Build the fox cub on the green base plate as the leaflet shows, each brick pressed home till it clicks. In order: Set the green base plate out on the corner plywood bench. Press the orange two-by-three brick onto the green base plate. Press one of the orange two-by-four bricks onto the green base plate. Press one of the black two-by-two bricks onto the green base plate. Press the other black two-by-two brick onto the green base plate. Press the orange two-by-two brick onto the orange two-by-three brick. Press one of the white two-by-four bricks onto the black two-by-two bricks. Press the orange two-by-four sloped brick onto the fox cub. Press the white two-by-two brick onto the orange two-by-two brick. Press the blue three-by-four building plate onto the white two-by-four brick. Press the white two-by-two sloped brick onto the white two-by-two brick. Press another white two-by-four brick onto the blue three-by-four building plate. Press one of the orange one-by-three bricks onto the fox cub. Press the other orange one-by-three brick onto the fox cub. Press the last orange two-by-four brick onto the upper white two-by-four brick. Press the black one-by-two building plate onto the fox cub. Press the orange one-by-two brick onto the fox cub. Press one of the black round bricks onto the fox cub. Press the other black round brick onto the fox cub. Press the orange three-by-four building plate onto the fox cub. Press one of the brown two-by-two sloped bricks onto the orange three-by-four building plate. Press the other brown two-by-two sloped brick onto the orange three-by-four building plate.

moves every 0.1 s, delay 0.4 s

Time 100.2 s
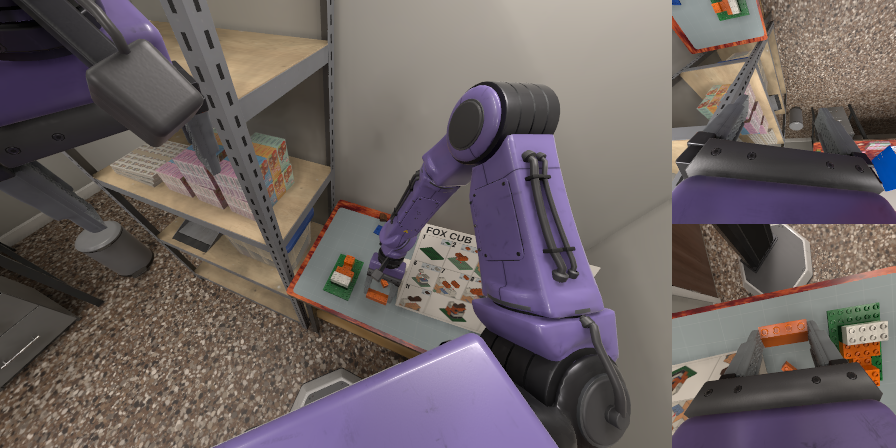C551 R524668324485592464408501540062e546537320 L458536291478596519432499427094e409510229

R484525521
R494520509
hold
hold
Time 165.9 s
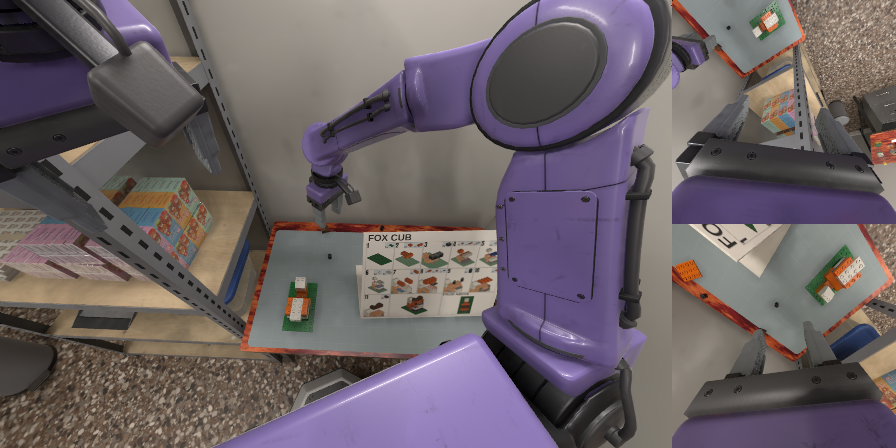C551 R495616350500600499436499423053e541514296 L458537291478596519432499427094e409510228

R515498502496508500487
R533493501494516499500
R554490505493517497500
R567492510494512494500
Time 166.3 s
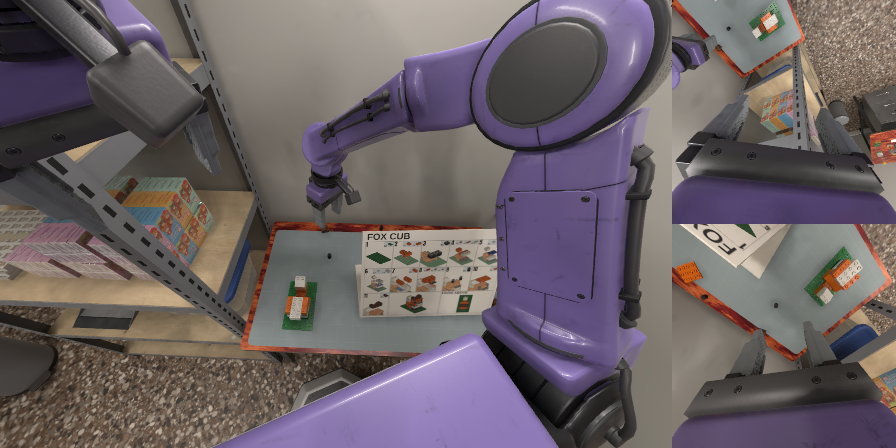C551 R495616350500600500436500423053e541514298 L458536291478595519432499427094e409510229

R574501515495505495500
R575510517495500497500
R574515517496501500500
R573515517498505501500
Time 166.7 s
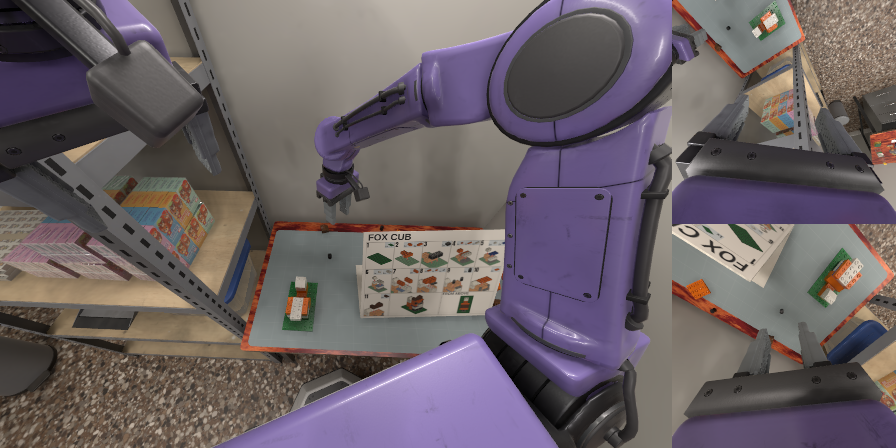C551 R509614352502600493425497434040e548513298 L458536291478596519432499427094e409510229

R573511518501513502500
R574506520505522502500
R576500521507530501500
R576496521508536501500
